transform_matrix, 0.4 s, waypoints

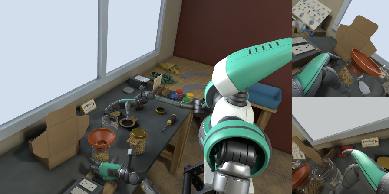R 553 -179 149, 22 84 -50, 97 -25 -1, 96, tips 15 -24 116, 21 115 119, 4 115 120, -13 116 116, -28 113 96. L 509 94 89, 47 -80 -37, -86 -50 1, 96, tips 15 12 123, 21 -106 124, 4 -106 125, -13 -107 122, -28 -104 102. Base. Camera 232 819 862, 15 -86 -49, -97 -23 11
right matrix: 0.131 0.968 0.216 0.553 0.481 -0.253 0.840 -0.179 0.867 -0.006 -0.498 0.149; gripper: 0.096; thumb: 0.015 -0.024 0.116; index: 0.021 0.115 0.119; middle: 0.004 0.115 0.120; ring: -0.013 0.116 0.116; little: -0.028 0.113 0.096
left matrix: 0.195 -0.863 0.466 0.509 -0.318 -0.505 -0.803 0.094 0.928 0.009 -0.373 0.089; gripper: 0.096; thumb: 0.015 0.012 0.123; index: 0.021 -0.106 0.124; middle: 0.004 -0.106 0.125; ring: -0.013 -0.107 0.122; little: -0.028 -0.104 0.102
base: 0.000 0.000 0.000

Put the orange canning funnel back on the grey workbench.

right matrix: 0.130 0.968 0.214 0.552 0.481 -0.251 0.840 -0.184 0.867 -0.006 -0.498 0.153; thumb: 0.015 -0.021 0.118; index: 0.020 0.115 0.119; ring: -0.012 0.115 0.116
left matrix: 0.197 -0.862 0.467 0.509 -0.318 -0.507 -0.801 0.094 0.927 0.009 -0.374 0.089
